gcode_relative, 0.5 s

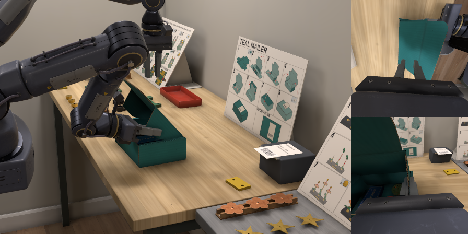R 525 -104 102, 96 0 -28, 0 -100 0, 2. L 562 12 247, -3 1 -100, -100 -1 3, 22. Base. Camera -16 -1427 640, 39 86 -33, 91 -41 0

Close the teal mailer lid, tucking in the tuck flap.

T1 G91 G1 X-0.1 Y0.0 Z0.0 A0.0 B0.0 C0.0 S0.0
T2 G91 G1 X-1.3 Y-5.6 Z-1.4 A-0.4 B0.2 C0.2 S22.1
